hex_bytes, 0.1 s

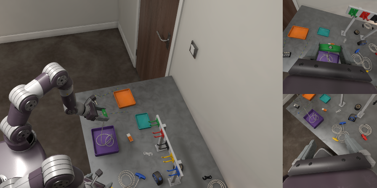R -106 1294 529, 27 74 61, 92 0 -40, 94. L -120 1331 939, 75 61 27, 34 0 -94, 64. Camera 1616, 5 77 64, 100 -7 0

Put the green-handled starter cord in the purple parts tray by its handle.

8008008008008008000007217FB8A57F87D680077D
